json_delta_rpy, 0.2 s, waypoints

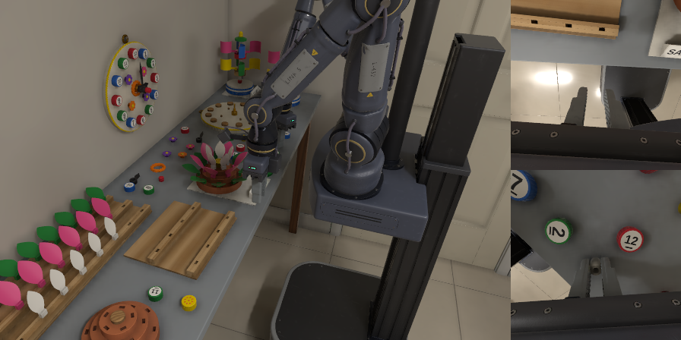R 331 -161 20, 1 1 -100, 85 -53 0, 13. L 262 298 121, 0 0 -100, -4 -100 0, 23. Base. Camera 52 1056 680, 24 -81 -53, -95 -31 4

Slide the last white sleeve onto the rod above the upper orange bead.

{"right": {"position": {"x": -0.4, "y": -0.1, "z": 12.5}, "grip": 0.00}, "left": {"position": {"x": 0.2, "y": -0.1, "z": 0.0}}, "base": {"forward": -0.1, "left": 0.1, "turn_left": 0.0}}
